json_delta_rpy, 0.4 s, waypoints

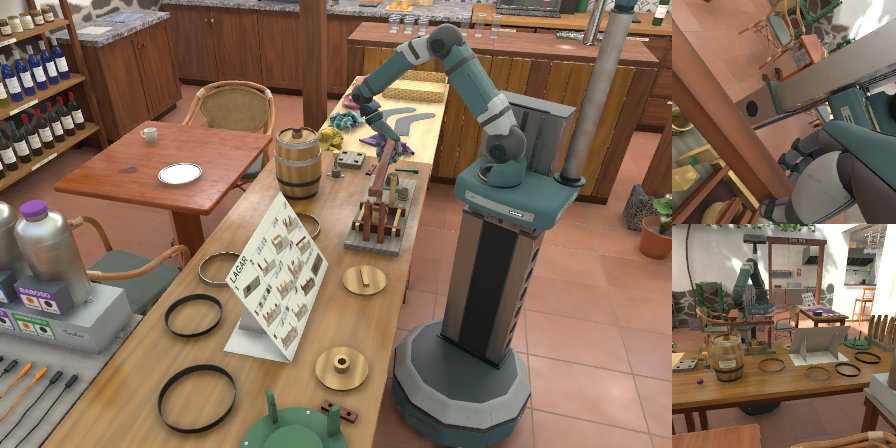R 71 -400 245, 30 7 -95, -41 91 -6, 22, tips 15 29 125, 23 66 124, 3 66 123. Base. Camera 1381 438 1049, -64 -52 -57, -63 78 0

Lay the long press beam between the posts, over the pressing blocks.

{"arm": {"position": {"x": 1.9, "y": -1.3, "z": -59.5}, "rotation": {"roll": 15.7, "pitch": 1.9, "yaw": -0.5}, "grip": 0.08, "thumb": {"thumb_x": 1.0, "thumb_y": 22.3, "thumb_z": -6.9}, "index": {"index_x": -1.2, "index_y": -12.4, "index_z": -3.9}, "middle": {"middle_x": 0.9, "middle_y": -10.7, "middle_z": -4.4}}}
